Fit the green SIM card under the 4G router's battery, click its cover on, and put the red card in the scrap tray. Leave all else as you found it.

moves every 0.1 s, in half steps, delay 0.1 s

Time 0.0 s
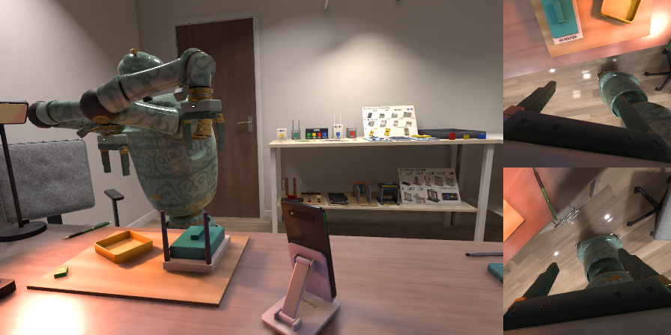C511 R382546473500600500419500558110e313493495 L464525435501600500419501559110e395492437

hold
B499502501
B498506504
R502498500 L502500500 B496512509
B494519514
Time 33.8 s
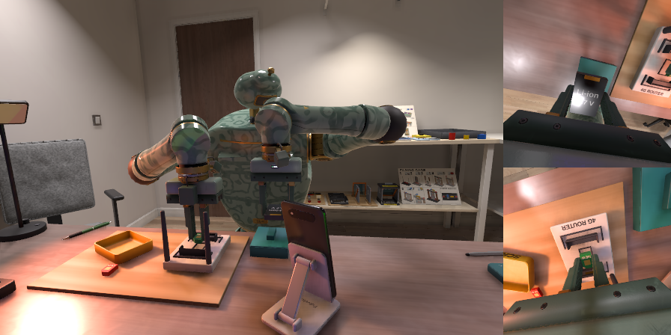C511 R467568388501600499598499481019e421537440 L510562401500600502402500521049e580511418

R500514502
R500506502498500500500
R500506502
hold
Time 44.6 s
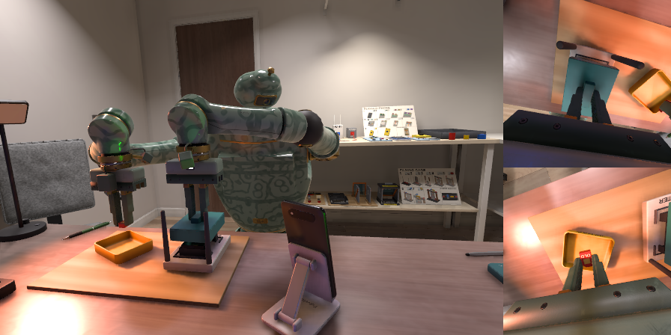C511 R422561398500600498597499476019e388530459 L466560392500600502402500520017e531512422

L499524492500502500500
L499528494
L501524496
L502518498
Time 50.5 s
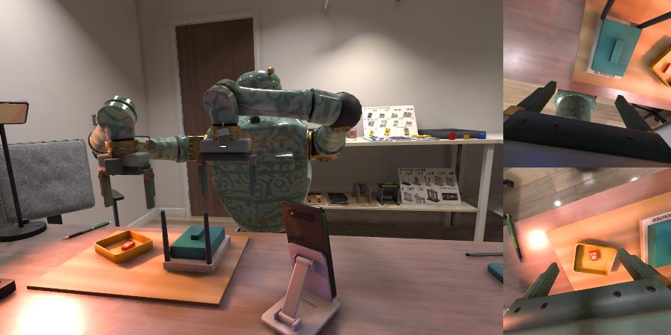C511 R421554407500600499597500475110e382524465 L482551408500600502402500521110e554502419

done
